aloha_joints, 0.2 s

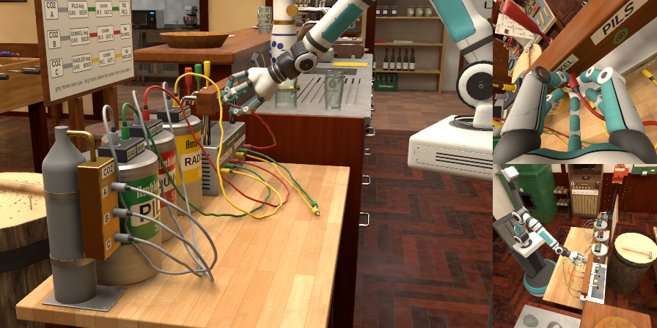R joints -8 22 114 133 18 42, 727 150 266, 77 33 -55, -54 -13 -83, 39, tips 0 -27 147, 26 -9 147, 16 22 147, -16 22 147, -26 -8 147. Torso joints 632. Base. Camera -279 1492 547, 56 -79 -27, -82 -58 0
[-0.138, 0.390, 1.990, 2.325, 0.307, 0.741, 0.25, 0.000, -0.027, 0.147, 0.026, -0.009, 0.147, 0.016, 0.022, 0.147, -0.016, 0.022, 0.147, -0.026, -0.008, 0.147, 0.632, 0.000, 0.000, 0.000]

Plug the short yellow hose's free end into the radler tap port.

[-0.134, 0.364, 2.015, 2.312, 0.308, 0.751, 0.30, 0.000, -0.032, 0.147, 0.031, -0.011, 0.147, 0.019, 0.026, 0.147, -0.019, 0.026, 0.147, -0.031, -0.010, 0.147, 0.632, 0.000, 0.000, 0.000]
